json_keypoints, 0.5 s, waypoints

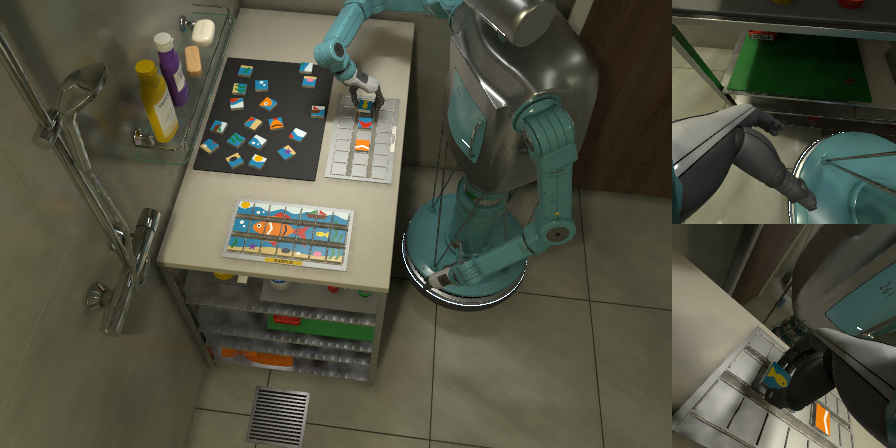R 339 -241 851, 0 0 -100, -88 47 0, 35, tips 15 21 124, 21 72 126, 4 72 126. L 213 190 472, -42 -51 -75, -87 -3 50, 96, tips 15 12 123, 21 -106 124, 4 -106 125. Base. Camera 816 984 2219, -16 -52 -84, -95 30 0
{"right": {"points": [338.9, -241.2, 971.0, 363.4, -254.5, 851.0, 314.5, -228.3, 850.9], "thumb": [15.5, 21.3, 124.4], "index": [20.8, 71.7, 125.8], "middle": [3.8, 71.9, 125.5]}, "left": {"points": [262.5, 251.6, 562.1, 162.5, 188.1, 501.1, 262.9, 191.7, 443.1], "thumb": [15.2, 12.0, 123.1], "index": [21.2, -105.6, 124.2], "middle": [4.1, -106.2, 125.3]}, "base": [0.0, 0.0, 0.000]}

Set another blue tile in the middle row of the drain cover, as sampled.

{"right": {"points": [333.3, -238.2, 962.6, 351.3, -246.6, 842.5, 314.6, -229.5, 842.7], "thumb": [16.3, 32.3, 122.3], "index": [20.5, 64.2, 124.5], "middle": [3.9, 67.8, 124.6]}, "left": {"points": [262.6, 251.6, 562.0, 162.6, 188.0, 501.1, 263.0, 191.6, 443.0]}, "base": [-0.1, -0.1, 0.000]}
